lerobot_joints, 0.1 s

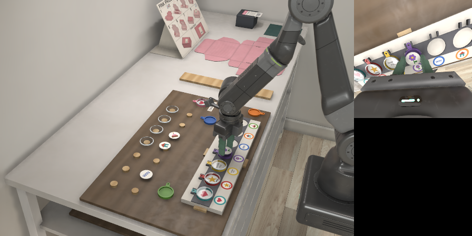R joints -7 35 110 0 35 24, 438 -20 59, 0 0 -100, -29 -96 0, 39. Torso joints 447. Base. Camera 223 1006 886, 30 -77 -56, -93 -37 2
{"j1.pos": -7.0, "j2.pos": 35.3, "j3.pos": 110.0, "j4.pos": -0.1, "j5.pos": 34.6, "j6.pos": 23.7, "grip.pos": 36, "t1.pos": 447.0, "forward.pos": 0.0, "left.pos": 0.0, "turn_left.pos": 0.0}

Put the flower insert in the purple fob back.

{"j1.pos": -6.9, "j2.pos": 35.5, "j3.pos": 110.0, "j4.pos": -0.1, "j5.pos": 34.5, "j6.pos": 23.5, "grip.pos": 32, "t1.pos": 446.9, "forward.pos": -0.1, "left.pos": -0.2, "turn_left.pos": 0.0}
